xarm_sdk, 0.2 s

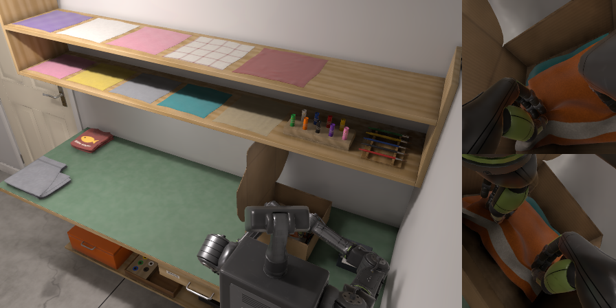R 539 87 65, 3 0 -100, 92 39 3, 0, tips 16 46 121, 21 55 125, 4 58 125, -13 53 121, -28 54 109. L 542 207 68, 4 -1 -100, -93 -37 -3, 1, tips 16 -42 122, 21 -58 125, 4 -58 124, -13 -54 122, -28 -56 109. Base. Camera -678 -256 1384, 71 41 -58, 50 -86 0
right.set_servo_cartesian([538.5, 87.3, 65.5, 178.6, 0.5, 113.1])
right.set_gripper_position(0)
right.move_thumb(15.8, 45.9, 121.4)
right.move_index(20.5, 54.8, 124.5)
right.move_middle(4.3, 58.4, 125.2)
right.move_ring(-12.9, 52.6, 121.3)
right.move_little(-27.7, 54.1, 108.7)
left.set_servo_cartesian([541.9, 207.0, 68.4, -178.3, -1.1, -68.3])
left.set_gripper_position(10)
left.move_thumb(15.9, -41.7, 122.3)
left.move_index(21.1, -57.8, 125.0)
left.move_middle(3.9, -58.0, 124.4)
left.move_ring(-12.6, -53.8, 121.9)
left.move_little(-27.7, -55.9, 109.3)
base.move(0.0, 0.0, 0.0)

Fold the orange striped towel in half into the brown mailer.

right.set_servo_cartesian([534.7, 86.3, 65.0, 178.6, 0.6, 113.1])
right.move_thumb(16.9, 53.7, 118.3)
right.move_index(20.4, 49.3, 122.4)
right.move_middle(4.6, 53.6, 123.0)
right.move_ring(-12.9, 52.4, 121.3)
right.move_little(-27.7, 54.9, 108.8)
left.set_servo_cartesian([538.7, 205.7, 67.5, -178.4, -1.1, -68.3])
left.set_gripper_position(0)
left.move_thumb(16.9, -52.6, 118.0)
left.move_index(20.6, -50.1, 122.5)
left.move_middle(4.2, -55.7, 123.2)
left.move_ring(-12.6, -53.7, 121.9)
left.move_little(-27.6, -56.3, 109.3)
base.move(-0.1, 0.0, 0.0)
